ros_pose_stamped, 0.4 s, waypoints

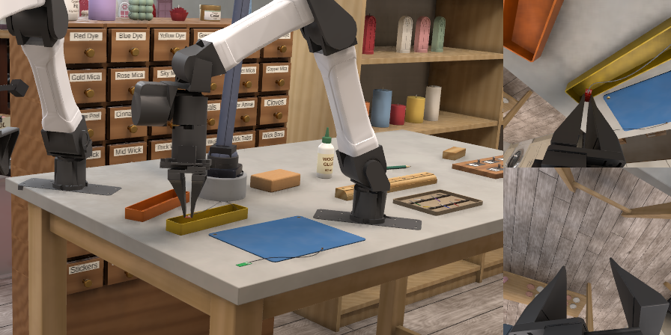R 400 -296 115, -4 0 -100, 3 100 0, 75. L 258 7 36, 18 6 -98, -22 98 2, 9. Camera 1592 392 432, -95 -20 -22, -22 98 5
right_pose: {position: {x: 0.3995, y: -0.2959, z: 0.1154}, orientation: {x: -0.016, y: -1.000, z: -0.002, w: 0.021}}
right_gripper: {position: 0.0750}
left_pose: {position: {x: 0.2580, y: 0.0075, z: 0.0363}, orientation: {x: -0.109, y: 0.989, z: 0.019, w: 0.096}}
left_gripper: {position: 0.0089}

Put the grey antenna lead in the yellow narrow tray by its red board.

left_pose: {position: {x: 0.2575, y: 0.0055, z: 0.0353}, orientation: {x: -0.107, y: 0.989, z: 0.016, w: 0.097}}
left_gripper: {position: 0.0055}
